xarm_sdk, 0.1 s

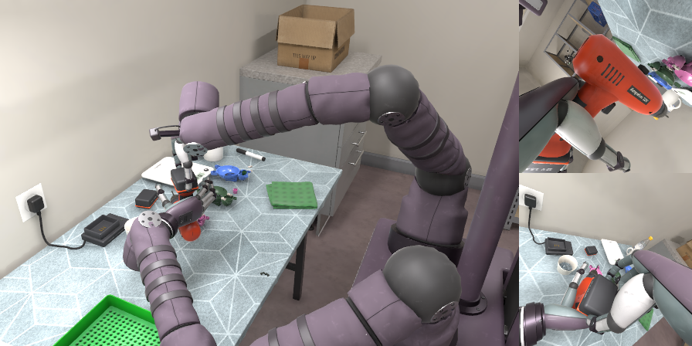R 622 1 963, 0 0 -100, 74 -67 0, 40, tips 17 4 140, 16 80 141, 6 38 65, -9 37 57, -23 36 52. L 674 -57 887, 61 -77 17, 76 63 14, 102, tips 15 17 139, 21 -100 141, 4 -100 140, -12 -101 136, -28 -103 121. Camera 85 770 1505, 35 -79 -50, -91 -42 2
right.set_servo_cartesian([622.1, 0.7, 962.6, -179.9, 0.2, 47.8])
right.set_gripper_position(296)
right.move_thumb(16.9, 4.4, 140.1)
right.move_index(16.3, 80.4, 140.6)
right.move_middle(6.5, 38.0, 65.3)
right.move_ring(-8.9, 36.6, 57.4)
right.move_little(-23.4, 35.5, 52.2)
left.set_servo_cartesian([674.3, -56.7, 887.2, 38.8, 77.5, -12.1])
left.set_gripper_position(761)
left.move_thumb(15.2, 17.1, 139.3)
left.move_index(21.1, -100.3, 140.7)
left.move_middle(4.0, -100.0, 140.5)
left.move_ring(-12.1, -100.8, 135.6)
left.move_little(-27.9, -103.1, 121.2)

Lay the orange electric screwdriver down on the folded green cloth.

right.set_servo_cartesian([621.8, 1.6, 965.6, -180.0, 0.1, 47.8])
right.set_gripper_position(185)
right.move_thumb(20.0, 43.6, 133.0)
right.move_index(18.4, 40.3, 127.4)
right.move_middle(6.5, 37.3, 65.6)
right.move_ring(-8.9, 36.0, 57.5)
right.move_little(-23.5, 35.5, 52.1)
left.set_servo_cartesian([675.1, -57.1, 886.7, 39.1, 77.6, -11.8])
left.set_gripper_position(760)
left.move_thumb(15.2, 16.1, 139.2)
left.move_middle(4.1, -99.6, 140.5)
left.move_ring(-12.0, -100.8, 135.6)
left.move_little(-27.8, -102.5, 121.1)
